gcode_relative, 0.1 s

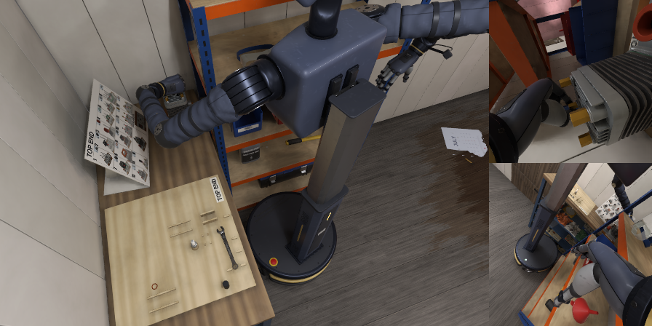R 21 -467 242, 0 0 -100, 13 99 0, 96, tips 15 -12 123, 21 106 124, 4 106 125, -13 107 122, -28 104 102. L 640 205 183, 77 -44 -46, 50 87 0, 0, tips 15 -41 123, 17 -52 123, 7 -45 63, -10 -43 56, -22 -41 51. Base. Camera -420 559 1135, 47 -30 -83, -58 -81 -4

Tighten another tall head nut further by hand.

G4 P0
